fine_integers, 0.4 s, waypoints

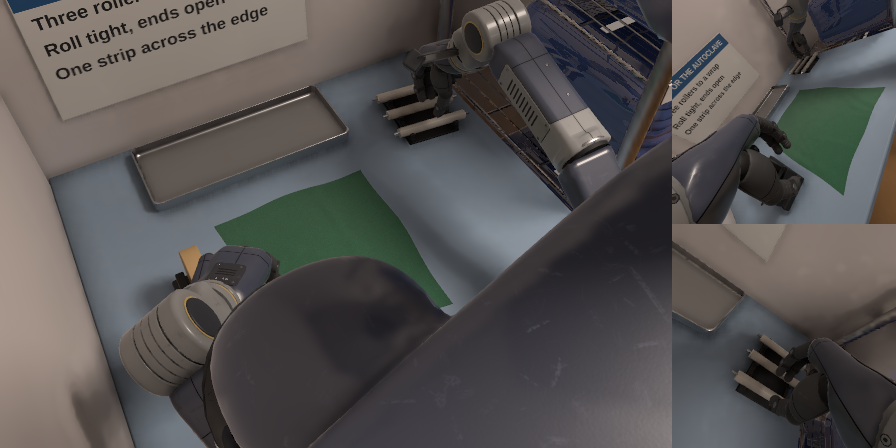R 631 -222 916, 0 0 -100, 100 -8 0, 27, tips 15 26 124, 23 68 125, 6 68 125, -10 40 66, -21 39 60. L 365 183 973, 15 -10 -98, -80 57 -18, 40, tips 15 -19 124, 23 -74 125, 6 -74 125, -10 -40 66, -22 -39 59. Base. Camera -54 265 1643, 57 -25 -78, -44 -90 -3
63093,-22208,91640,23084,21236,-2,2655,1518,2606,12424,2341,6753,12497,598,6768,12476,-1002,4020,6615,-2141,3914,5961,36494,18254,97291,-13961,27058,-2397,3965,1503,-1941,12402,2347,-7423,12517,582,-7387,12482,-970,-4005,6638,-2159,-3905,5931,0,0,0

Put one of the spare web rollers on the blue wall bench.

62825,-22298,87440,23101,21268,-35,2675,1519,2586,12407,2343,6767,12501,596,6781,12482,-1020,4045,6605,-2111,3893,5925,36501,18270,97311,-13968,27062,-2392,3995,1515,-1919,12404,2356,-7457,12526,580,-7403,12486,-978,-4032,6619,-2143,-3906,5917,-50,-26,0
